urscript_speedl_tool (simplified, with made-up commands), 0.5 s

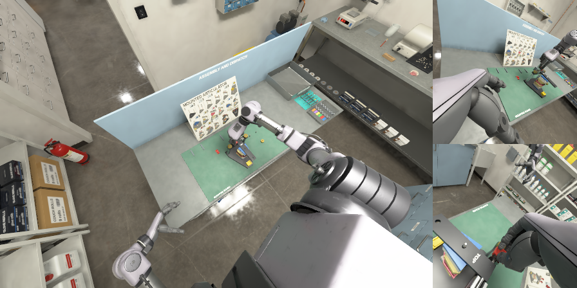R 114 781 368, -1 100 0, -70 -1 -71, 5, tips 15 37 124, 21 56 125, 5 56 126, -12 43 56, -28 40 51. L -165 718 -37, 82 55 16, 32 -21 -92, 96, tips 15 12 123, 26 -105 124, 5 -106 125, -16 -106 122, -40 -102 103. Base. Head -48 66. Camera 962, 0 91 41, 100 0 0

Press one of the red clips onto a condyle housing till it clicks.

right: speedl(in_tool([0.001, -0.001, 0.005, -0.06, -0.01, 0.00]), a=5)
right: rq_move(255)
right: set_thumb([0.000, 0.000, 0.000])
right: set_index([0.000, 0.000, 0.000])
right: set_middle([0.000, 0.000, 0.000])
right: set_ring([0.000, 0.000, 0.000])
right: set_little([0.000, 0.000, 0.000])
left: speedl(in_tool([0.000, 0.000, 0.000, 0.00, 0.00, 0.00]), a=5)
left: rq_move(0)
left: set_thumb([0.000, 0.000, 0.000])
left: set_index([0.000, 0.000, 0.000])
left: set_middle([0.000, 0.000, 0.000])
left: set_ring([0.000, 0.000, 0.000])
left: set_little([0.000, 0.000, 0.000])
set_base([0.000, 0.000, 0.000])
set_head([0.00, 0.00])
